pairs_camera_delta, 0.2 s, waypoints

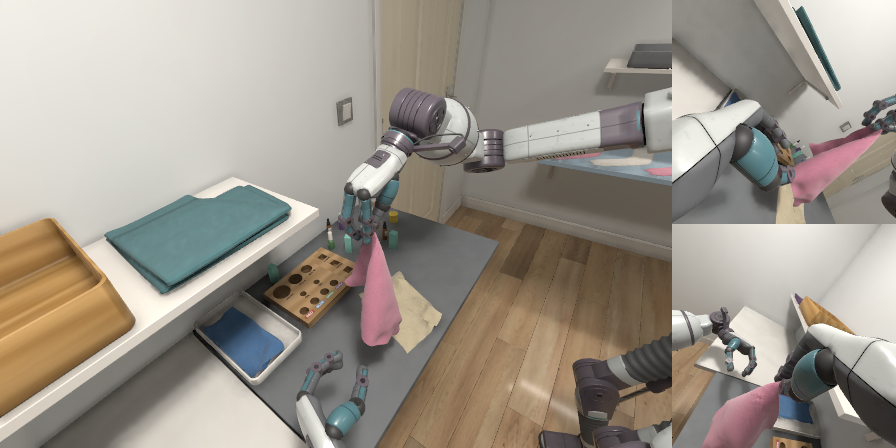R 56 20 607, -11 90 42, -77 20 -61, 0, tips 18 49 153, 30 60 154, 5 61 154. L 22 272 590, 49 -46 74, 87 21 -45, 32, tips 21 -32 153, 30 -84 154, 6 -84 154. Base. Camera 755, -9 -82 -57

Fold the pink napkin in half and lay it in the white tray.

R: position x=+1 y=+1 z=+0 rotation rx=-0.2 ry=+0.7 rz=+0.1 grip=+1 thumb thumb_x=+5 thumb_y=+19 thumb_z=-6 index index_x=-1 index_y=-11 index_z=-5 middle middle_x=+1 middle_y=-6 middle_z=-2 | L: rotation rx=-0.6 ry=-0.1 rz=+0.4 grip=+1 thumb thumb_x=+0 thumb_y=+0 thumb_z=+0 index index_x=+0 index_y=+0 index_z=+0 middle middle_x=+0 middle_y=+0 middle_z=+0 | base forward=+0 left=+0 turn_left=+0.0
